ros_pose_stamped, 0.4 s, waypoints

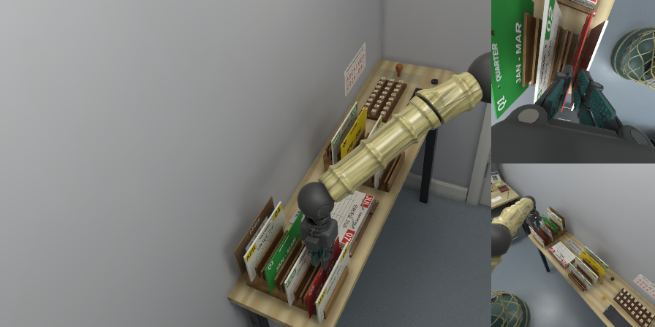R 742 114 178, 0 0 -100, -100 1 0, 15. Base. Camera 368 791 1317, 46 -55 -70, -85 -49 -17
pose: {position: {x: 0.7423, y: 0.1144, z: 0.1782}, orientation: {x: 0.703, y: -0.711, z: -0.001, w: 0.001}}
gripper: {position: 0.0150}
base: {forward: 0.0000, left: 0.0000, turn_left: 0.000}

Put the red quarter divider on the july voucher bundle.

pose: {position: {x: 0.7427, y: 0.1142, z: 0.1421}, orientation: {x: 0.703, y: -0.711, z: 0.001, w: -0.003}}
base: {forward: 0.0000, left: 0.0000, turn_left: -0.001}
